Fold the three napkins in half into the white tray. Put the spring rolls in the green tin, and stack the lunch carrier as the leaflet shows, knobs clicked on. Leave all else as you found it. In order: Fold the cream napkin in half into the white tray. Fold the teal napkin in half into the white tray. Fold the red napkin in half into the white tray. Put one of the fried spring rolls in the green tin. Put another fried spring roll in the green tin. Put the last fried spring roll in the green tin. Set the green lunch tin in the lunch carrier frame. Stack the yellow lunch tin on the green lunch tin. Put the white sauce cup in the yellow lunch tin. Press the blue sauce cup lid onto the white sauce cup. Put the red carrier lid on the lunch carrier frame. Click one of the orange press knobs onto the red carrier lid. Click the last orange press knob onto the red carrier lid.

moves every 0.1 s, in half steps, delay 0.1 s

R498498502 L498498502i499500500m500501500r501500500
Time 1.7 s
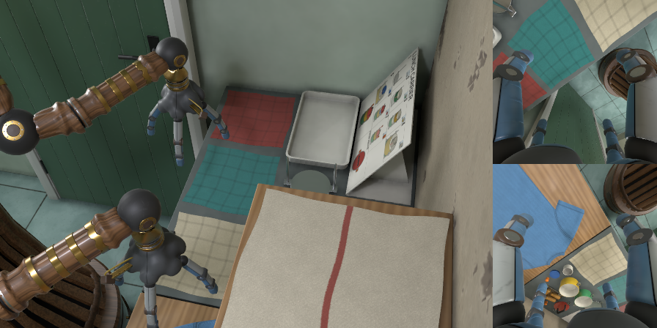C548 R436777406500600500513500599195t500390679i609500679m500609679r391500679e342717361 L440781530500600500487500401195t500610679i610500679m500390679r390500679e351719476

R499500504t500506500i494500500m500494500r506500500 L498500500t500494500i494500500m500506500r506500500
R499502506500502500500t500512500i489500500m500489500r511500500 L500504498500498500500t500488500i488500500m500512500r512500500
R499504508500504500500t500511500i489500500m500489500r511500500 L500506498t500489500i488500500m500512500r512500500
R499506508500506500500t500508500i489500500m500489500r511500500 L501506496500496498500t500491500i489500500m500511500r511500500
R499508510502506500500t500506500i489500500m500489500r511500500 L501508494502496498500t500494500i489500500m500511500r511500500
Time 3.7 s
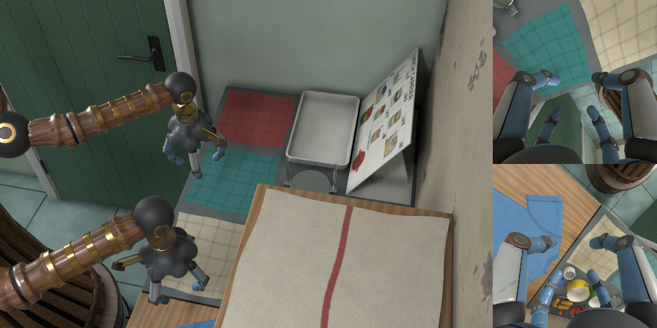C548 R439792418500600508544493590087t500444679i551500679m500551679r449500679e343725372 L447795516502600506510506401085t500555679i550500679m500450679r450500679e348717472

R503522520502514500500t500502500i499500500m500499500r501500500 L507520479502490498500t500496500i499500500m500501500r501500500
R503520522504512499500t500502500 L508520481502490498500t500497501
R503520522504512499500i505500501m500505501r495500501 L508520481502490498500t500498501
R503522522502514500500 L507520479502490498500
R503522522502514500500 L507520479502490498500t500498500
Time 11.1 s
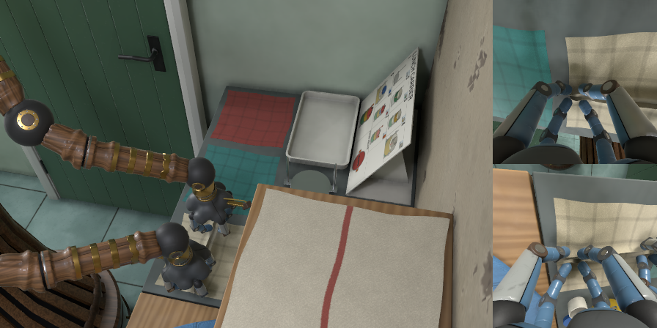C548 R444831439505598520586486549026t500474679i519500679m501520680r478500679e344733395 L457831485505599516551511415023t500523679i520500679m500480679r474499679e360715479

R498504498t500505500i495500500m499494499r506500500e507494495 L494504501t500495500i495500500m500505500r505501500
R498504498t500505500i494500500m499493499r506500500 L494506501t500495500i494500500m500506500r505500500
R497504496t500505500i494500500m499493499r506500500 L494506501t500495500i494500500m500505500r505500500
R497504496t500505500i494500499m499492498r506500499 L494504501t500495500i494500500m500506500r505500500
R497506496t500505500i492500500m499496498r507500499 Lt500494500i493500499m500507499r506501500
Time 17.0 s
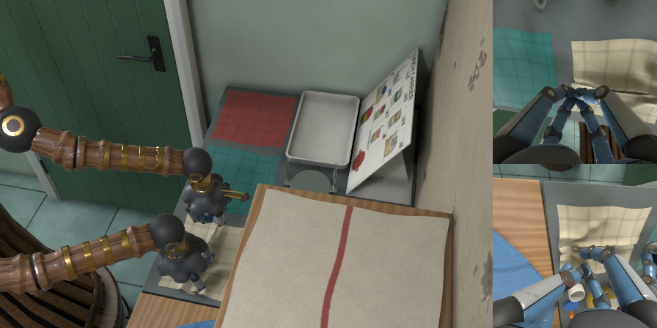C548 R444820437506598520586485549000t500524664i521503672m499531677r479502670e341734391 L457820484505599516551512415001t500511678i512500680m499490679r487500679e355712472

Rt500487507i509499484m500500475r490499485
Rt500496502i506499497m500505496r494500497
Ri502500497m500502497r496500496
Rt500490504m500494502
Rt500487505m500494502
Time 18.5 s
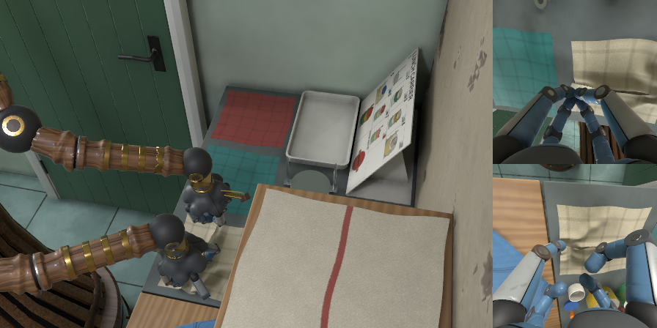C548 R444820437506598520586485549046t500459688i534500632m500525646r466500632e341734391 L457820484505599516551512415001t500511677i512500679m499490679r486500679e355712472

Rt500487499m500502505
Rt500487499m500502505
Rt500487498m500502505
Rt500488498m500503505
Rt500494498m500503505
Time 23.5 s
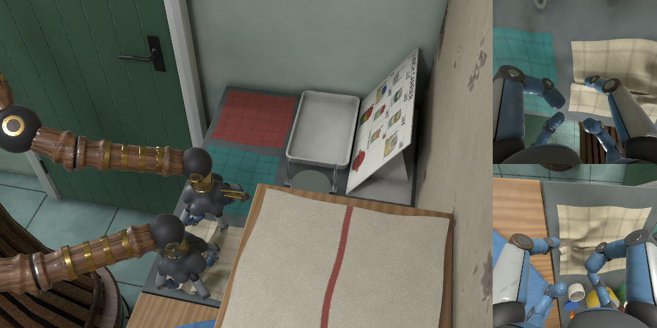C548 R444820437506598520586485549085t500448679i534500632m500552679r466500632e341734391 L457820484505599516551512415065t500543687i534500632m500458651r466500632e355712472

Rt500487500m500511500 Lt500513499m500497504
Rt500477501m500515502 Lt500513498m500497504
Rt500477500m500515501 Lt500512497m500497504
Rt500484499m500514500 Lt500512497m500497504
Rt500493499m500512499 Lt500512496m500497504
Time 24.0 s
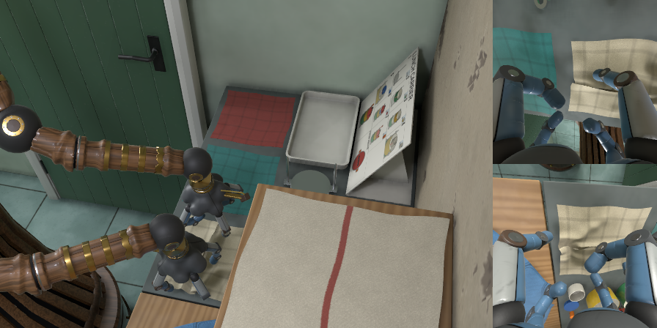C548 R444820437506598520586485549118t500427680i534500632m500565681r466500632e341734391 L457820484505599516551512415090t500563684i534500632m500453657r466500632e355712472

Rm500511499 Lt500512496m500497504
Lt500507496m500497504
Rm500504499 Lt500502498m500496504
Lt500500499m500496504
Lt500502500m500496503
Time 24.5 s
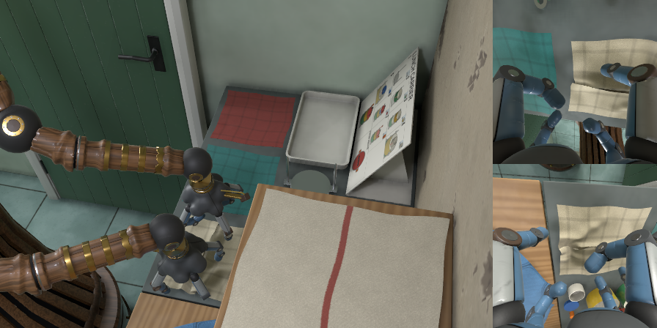C548 R444820437506598520586485549139t500421679i534500632m500579679r466500632e341734391 L457820484505599516551512415110t500577679i534500632m500448664r466500632e355712472

Lm500496503
Lm500496503
Lm500496503
Lm500496503
R496498503500506502500 L496498503498494500500m500496503
R496498501501512504500 L498498502494488503500m500496503
R496498501503516504500 L498498502490482503500m500495503
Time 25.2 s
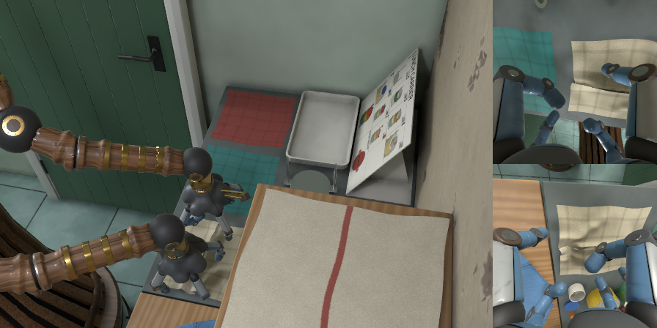C548 R443820437505598520587486548139t500421679i534500632m500580679r466500632e341734391 L456820484504599516553511416120t500579679i534500632m500439671r466500632e356712472

R498498500503520504500 L499498504488478504500m500495503
R498500500503526504500 L499500506486474504500m500495502
R496500501503528506500 L499500504485472506500m500495502
R494500501503528506500 L499500504485470506500m500495502
R494502501503530506500 L499500504485470506500m500495502
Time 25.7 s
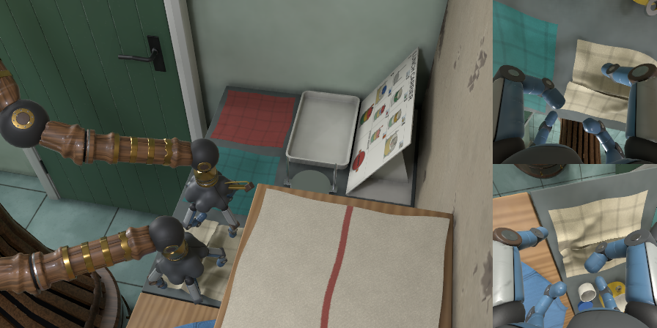C548 R443820437505598521595489528139t500421679i534500632m500580679r466500632e340735393 L456820483498600505570505428128t500579679i534500632m500431675r466500632e361709473

R496502499505530505500e502500502 L497502504485468506500m500495502
R496502499505530505500 L499502504484468504500m500495502
R496504499503528506500 L499504504484470504500m500495502
R496506501503526506500 L497506504484472504500m500495501e530488516
R496506501503524506500 L499506504486476504500m500497501
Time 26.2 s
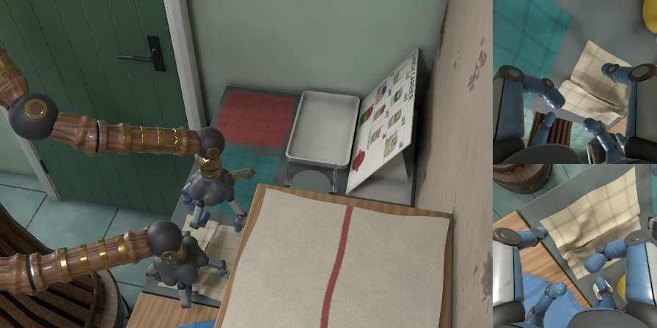C548 R442821436506597523600494499139t500421679i534500632m500580679r466500632e338737394 L456821483494599489588500452136t500579679i534500632m500423678r466500632e367706475

R496506503503522504500 L499506504488478504500
R496508501501518504500 L498508502490482503500
R496508501501516504500 L498508502490484503500
R496508501502512502500 L496508503492488503500
R496510501502508500500 L496510503496492501500
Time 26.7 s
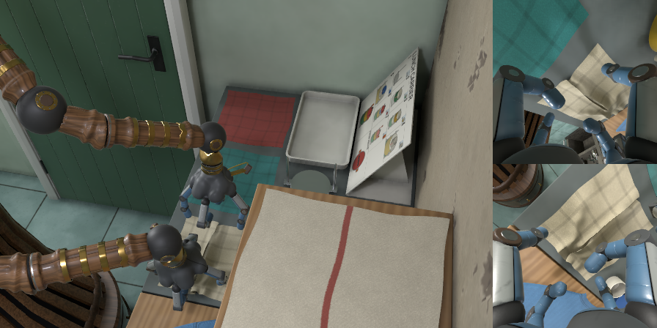C548 R442824436506597524598499479139t500421679i534500632m500580679r466500632e337738396 L456824483493597477596500471139t500579679i534500632m500420679r466500632e372704478

R498510500500506500500 L496510503498494500500
R498510502 L496510503
R498512502 L498512502
R496518503 L498516502
R496518503 L498518502
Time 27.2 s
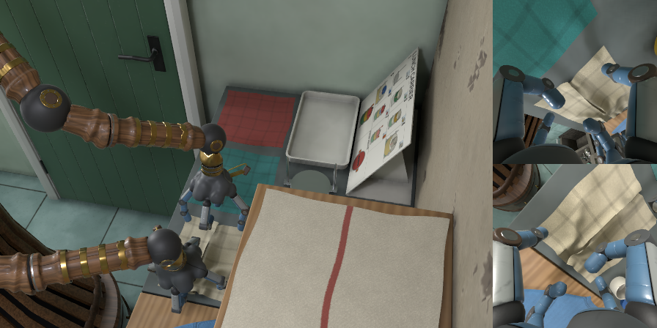C548 R442827436507597525597500475139t500421679i534500632m500580679r466500632e337738397 L456827483494597475597500475139t500579679i534500632m500420679r466500632e373706481

R498516502 L498518502
R498514500 L496514503
R498510500 L496510503
R498504500 L498504500
hold
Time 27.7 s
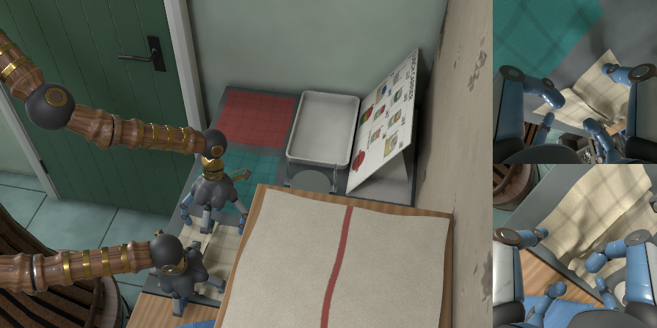C548 R442832436507597525597500475139t500421679i534500632m500580679r466500632e337738398 L456832483493597475597500475139t500579679i534500632m500420679r466500632e374708484

R496500503 L498502502m499501500
Rm499501501
Rt500487500m500510500 Lm499502500
Rt500493501m500509500 L498500500t500501500
Rt500494501m500513499 Lt500502501
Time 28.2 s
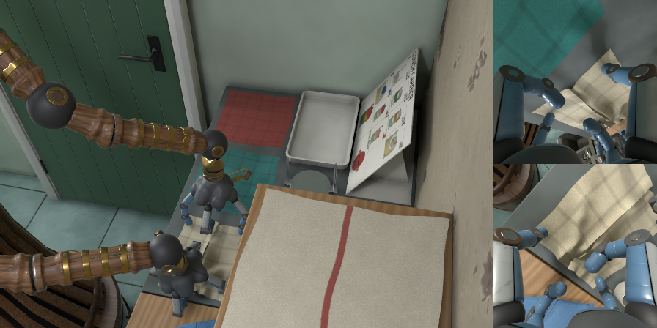C548 R442832436507597525597499475143t500418679i534500632m500580679r466500632e337738398 L456832483493597475597501475139t500579679i534500632m500420679r466500632e374708485

Rt500495501m500512499 Lm499502501
Rt500496501m500507500 Lt500501501
Rt500496501m500503501 Lt500501500m500502501
Rt500495501m500502501 Lt500500499m500502501
Rt500493500m500503501
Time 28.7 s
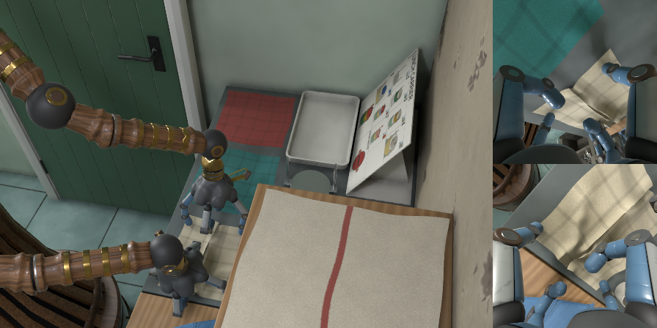C548 R442832436506597525597500475167t500410681i534500632m500596679r466500632e338738398 L456832483493597475597500475140t500580680i534500632m500420679r466500632e374708484

Rt500490499m500504501
Rt500486497m500504500
Rt500489498m500504500 Lm500502500
Rt500492499m500505499
Rt500494499m500506499 Lm500501499
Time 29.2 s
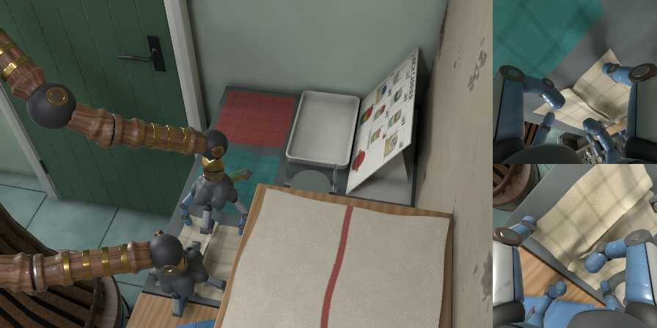C548 R442832436507597525597500475186t500395679i534500632m500600680r466500632e338738398 L456832483493597476597501475140t500580679i534500632m500420679r466500632e374708485

Rt500493498m500506499 Lt500510500m500490500
Rt500495499 Lt500507501m500489500
Rt500498500 Lt500507501m500487499
Lt500505501m501485498
Lt500506501m501487498
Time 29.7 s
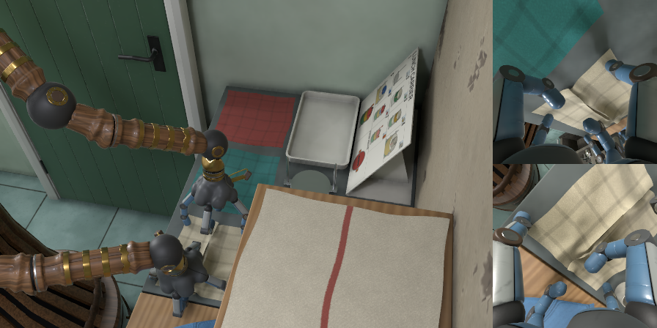C548 R442832436507597525597499475195t500386678i534500632m500608679r466500632e337738398 L456832483493597475597501475155t500587679i534500632m500412679r466500632e374708485

Lt500507501m500495500
Lt500507500m500499502
Lt500509499m500500502
Lt500509499
Lt500508499m499500502
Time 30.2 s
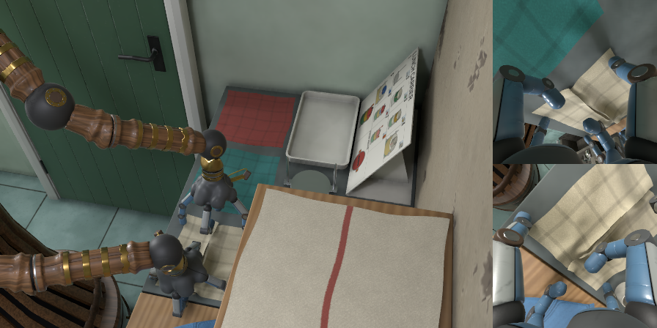C548 R442832436507597525597499475195t500387678i534500632m500608679r466500632e337738398 L456832483494597475597500475175t500597680i534500632m500401679r466500632e374708484

Lt500507499
Lt500507499
Lt500506499m499496500
R498496500 Lm499491498
R498486500 L496488503m499487496
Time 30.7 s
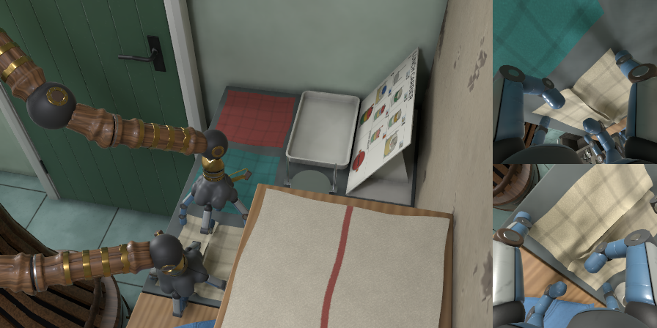C548 R442832436507597525597499475195t500387678i534500632m500608679r466500632e337738398 L456832483493597475597501475187t500609679i534500632m500402681r466500632e374708485

R498474502 L498474502m500487495
R496466503 L498466500m501498499
R496468503 L496468501m501504501
R498480502 L498478502
Lm500504501
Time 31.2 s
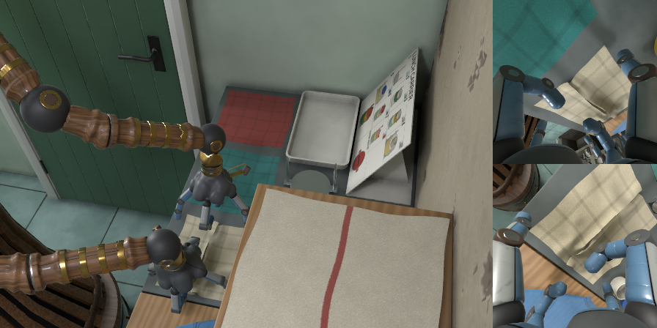C548 R442826436507597525597499475195t500387678i534500632m500608679r466500632e336739397 L456826483494597475597500475195t500610678i534500632m500391677r466500632e372706480

Lm500502501
hold
Rt500507500m500497500
Rt500517504m500483505
Rt500530507m500483504
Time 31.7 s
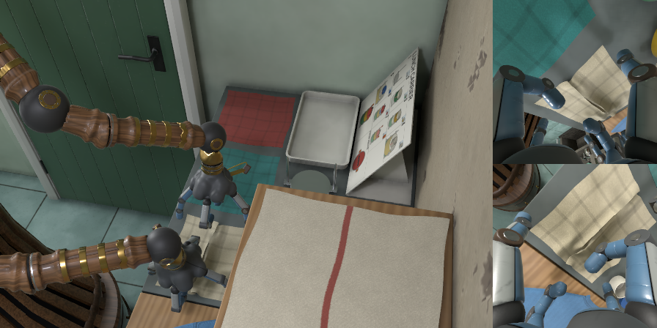C548 R442825436507597525597500475195t500389678i534500632m500607679r466500632e336738397 L456826483494597475597500475195t500610678i534500632m500395679r466500632e372705480

Rt500530505m500483504
Rt500531503m500483503
Rt500531499m500483502
Rt500527498m500483501
Rt500524497m500483500
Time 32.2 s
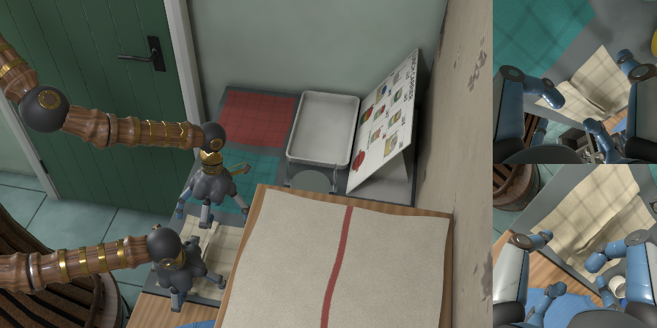C548 R442825436507597525597499475126t500435685i534500632m500581685r466500632e336738397 L456825483494597475597500475195t500610678i534500632m500395679r466500632e372705480

Rt500521497m500483499
Rt500519497m500483499
Rt500517497m500485499
Rm500487499
Rm500487499
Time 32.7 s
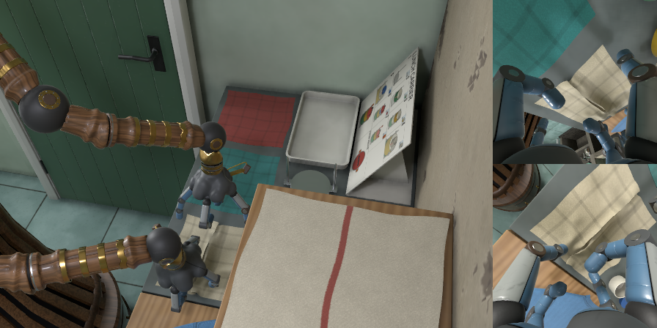C548 R442825436507597525597499475066t500470680i534500632m500555684r466500632e336738397 L456825483494597475597500475195t500610678i534500632m500395679r466500632e372705480

Rm500488498 Lt500491501m500504500
Rm500488498 Lt500475506m500517504
Rt500502499m500488498 Lt500470506m500517504
Rt500502498m500489498 Lt500469504m500517503
Rt500502498m500489498 Lt500469500m500517502
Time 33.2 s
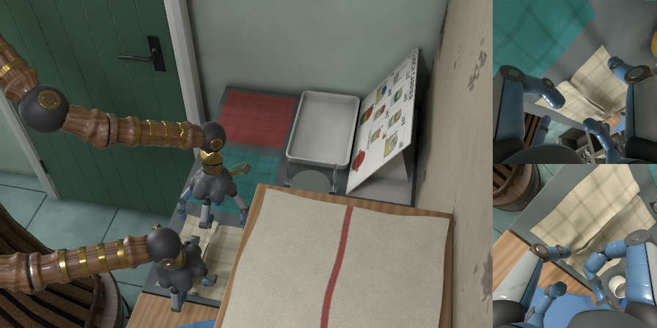C548 R442825436507597525597499475042t500476679i534500632m500537681r466500632e336738397 L456825483494597475597500475160t500588684i534500632m500408682r466500632e372705480

Rm500491498 Lt500472499m500517501
Lt500476498m500517501
Lt500479498m500516500
Lt500480497m500515500
Lt500481496m500514499
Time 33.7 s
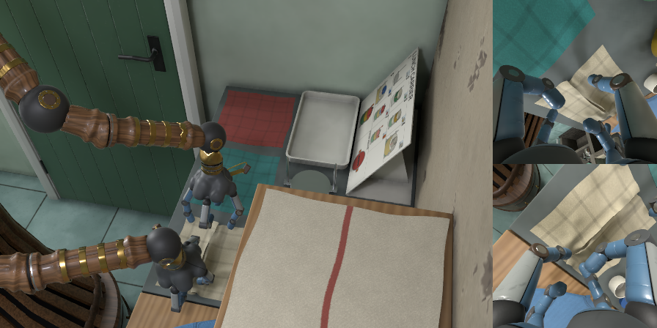C548 R442825436507597525597499475027t500478677i534500632m500525679r466500632e336738397 L456825483494597475597500475093t500545683i534500632m500432684r466500632e372705480

Lt500487497m500513499
Lm500512499
Lm500511499
L496498503t500499500m500511499
R492498503 L492498503t500498499m500511499
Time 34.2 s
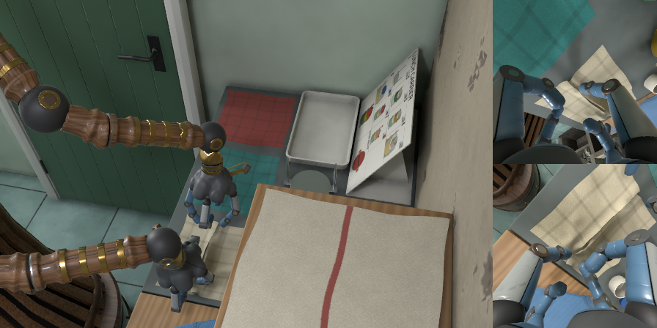C548 R442825436507597525597499475027t500478677i534500632m500525679r466500632e336738397 L456825483494597475597500475054t500525679i534500632m500452683r466500632e372705480

R486498504e501500494 L487498506t500497498m500511499
R481498507 L481500507m500511498
R477498507 L475500507m500511498e495500493
R471500510 L471500508m500510498
R467502510 L471500512m500507498
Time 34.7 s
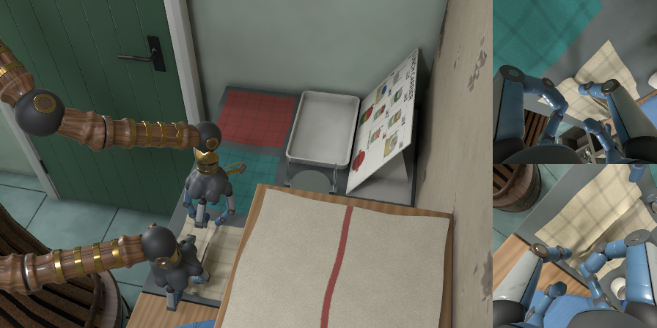C548 R438825437507597525597499475027t500478677i534500632m500525679r466500632e332740397 L453826484494597475597500475034t500522677i534500632m500468681r466500632e369706477

R467500510 L469500512
R469500510 L469500512
R471502510 L469500508
R473502510 L473500510
R477500509 L479500509
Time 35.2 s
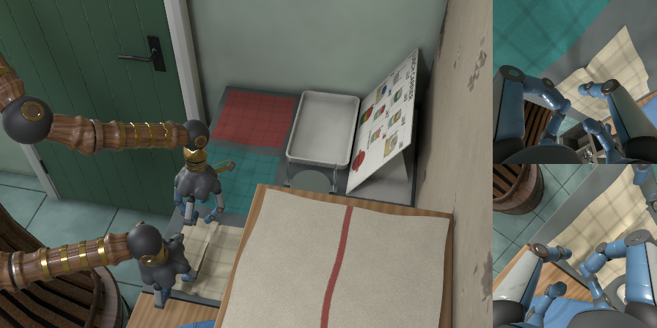C548 R430826439507597525597499475027t500478677i534500632m500525679r466500632e323744401 L445826487494597475597499475028t500522677i534500632m500475679r466500632e363707473

R485498506 L483502508
R491500505
hold
hold
hold
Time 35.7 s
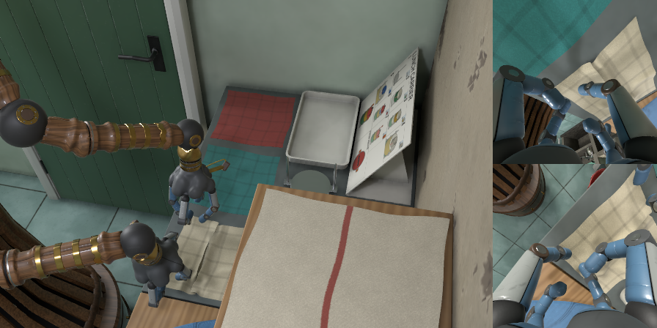C548 R427826440507597525597499475027t500478677i534500632m500525679r466500632e320746403 L441826488494597475597500475028t500522677i534500632m500475679r466500632e361708471

R496504503 L498504500
R496512503 L496512501
R498520500 L496520503
R498522500 L498522502
R498520502 L500520502
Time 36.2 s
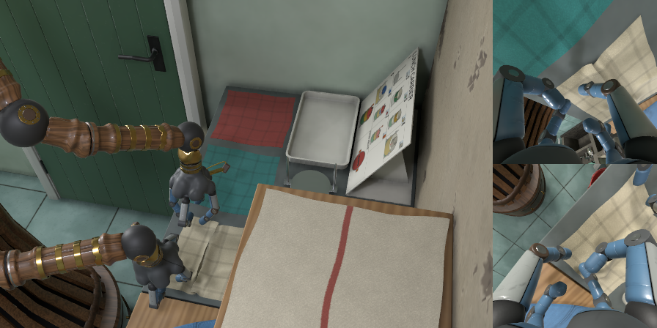C548 R427829440507597525597500475027t500478677i534500632m500525679r466500632e320746403 L441829488494597475597500475028t500522677i534500632m500475679r466500632e361709473

R498516502 L498514502
R498508500 L498508502
Rm499502501 L498504500m501500501
Rt500501499m497504502 Lm502499502
Rt500503497m496505503 Lm503498503
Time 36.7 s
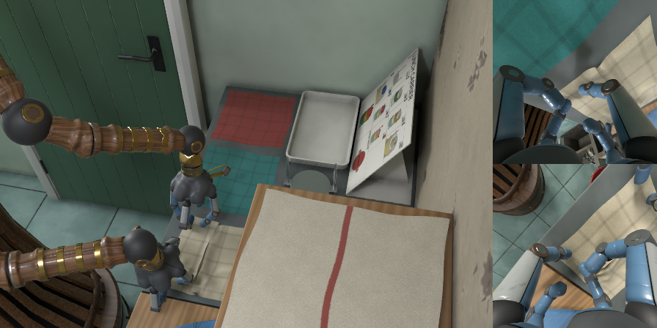C548 R427832440508597524597499475026t500478677i534500632m501523678r466500632e321746403 L441832488493597475597500475026t500522677i534500632m499476678r466500632e362710475

Rt500502498m494506503 Lm504497503
R494504503t500499501m493507504 L496504503m504496503
R492504503m493508504 L492506503m505495502
R488504504t500498502m492509504 L490506503m505494502
R488506504t500499501 L490506503m505491503
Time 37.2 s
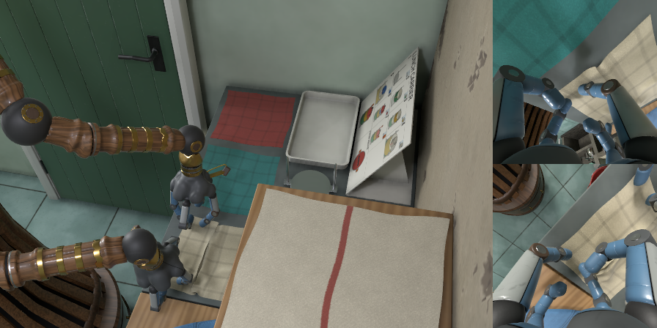C548 R427832440508597525597499475026t500479676i534500632m500525679r466500632e320746404 L441832488493597475597500475025t500522677i534500632m500478679r466500632e362710475

R488506504 L489504506m505487504
R486508504m493504502 L487504508t500499499m504486505
R486508504m494501500 L487504508t500498498m503484506
R484508504m494497499 L487504508t500499500m501484506
R484508504m494492497 L487504508t500501501m500485506
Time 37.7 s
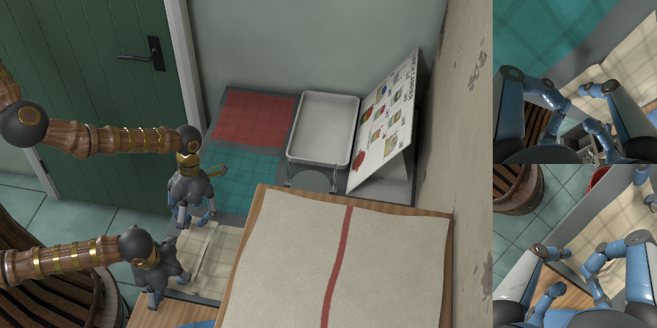C548 R425832441509597525597498475033t500478677i534500632m500530681r466500632e318747405 L439832488494597475597500475024t500521676i534500632m501478677r466500632e360710474

R482508504m495487495 L485504506m499485506
R482510504m495486494 L485504506m499486505
R483508506m497486494 L485504506m499486505
R485504506t500501499m500491497 L485504506m500487505
R486502504t500501498m504498501 L484504504m501489505
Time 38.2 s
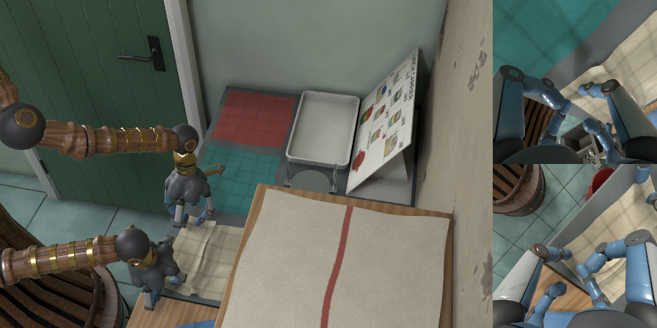C548 R423833441508597525597499475019t500480676i534500632m496519676r466500632e315748407 L437832489494597475597500475027t500522677i534500632m499475678r466500632e358711472

R488500504t500500497m504506503 L484504504m503492504
R489500506m503511505 L485504506m505493504
R489500506t500500499m504513505 L485504506m506494504
R489502506t500502499m506515506 L487504508m507494504
R491502505m507516506 L487504508m507492504
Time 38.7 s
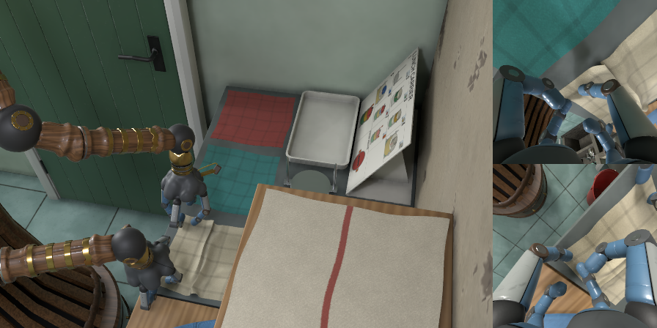C548 R420832442507597525597499475019t500481673i534500632m499520677r466500632e313749409 L434832490494597475597500475025t500522677i534500632m500478678r466500632e356711471

R491502507t500501500m508516506 L487504508m506488505
R491504507m506515505 L487504508m505485506
R491504507t500498502m504512505 L487504508m502485506
R491504509t500498502m501508504 L489506508m500485506
R491506509t500497503m498504503 L489506508m498485506
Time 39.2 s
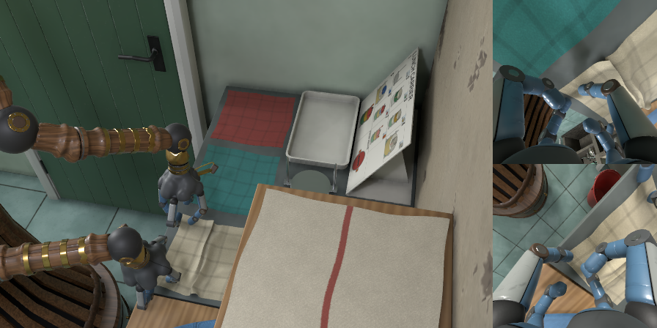C548 R418832442508597524597499474027t500482673i534500632m503528679r466500632e310749411 L432832491494597475597500475024t500522677i534500632m502478678r466500632e354711471

Rm496499502 Lm497485506
Rt500502498m495495500 Lm497485506
Rm495491499
Rt500502498m496489497
R491508505m496487495 L494502501m500485506
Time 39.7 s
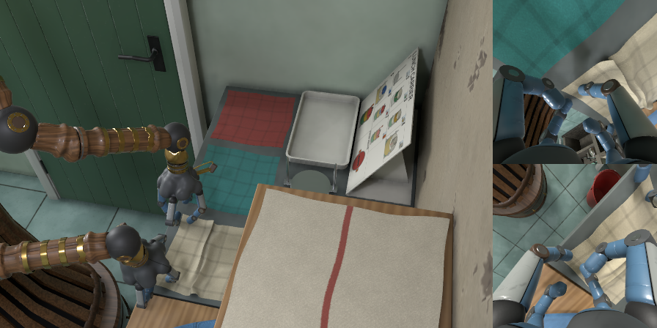C548 R418832442509597524597498475026t500482673i534500632m500528681r466500632e309750412 L432832492494597475597500475024t500522677i534500632m499478678r466500632e354712471

R491498505t500499501m497487494 L494492501m502485506
R492484503t500498502m498491495 L494482501m503485505
R498468500t500497503m502502499 L496472501m505490503
R498462500t500497503m503508502 L498464500m501503498
R506464499m502508503e519494475 L508462499m499509496
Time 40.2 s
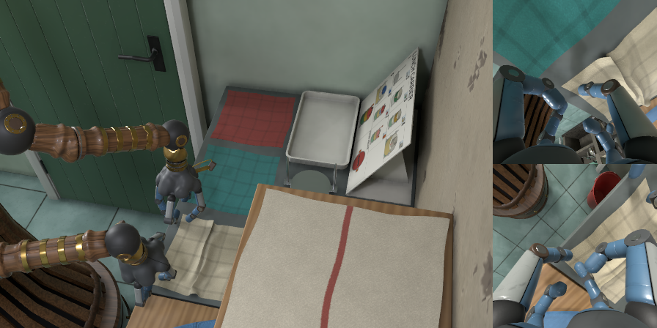C548 R417829443507597525597499475016t500480675i534500632m497516675r466500632e309750412 L431829491494597475597500475038t500522677i534500632m502464683r466500632e353710468

R518466496t500499501m501506503e532490466 L518464496m498510496
R531470490 L531470492m499507498
R541472489 L541474491m499504499
R547478486 L549478487
R549482486 L549484487
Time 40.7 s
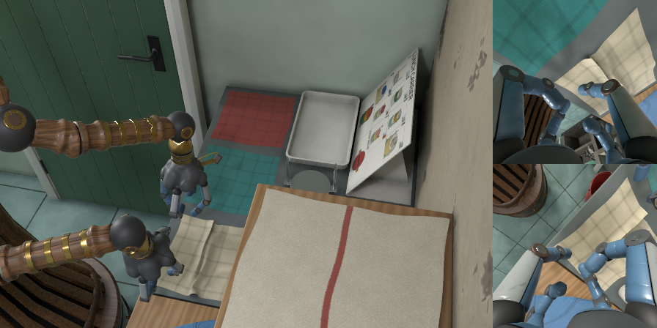C548 R424820441507597524597499475027t500478677i534500632m499524679r466500632e316747405 L438820489494597475597500475028t500522677i534500632m500474679r466500632e357706467

R541488489 L543490488
R531492492 L531494492
R516496496 L516496498
hold
hold
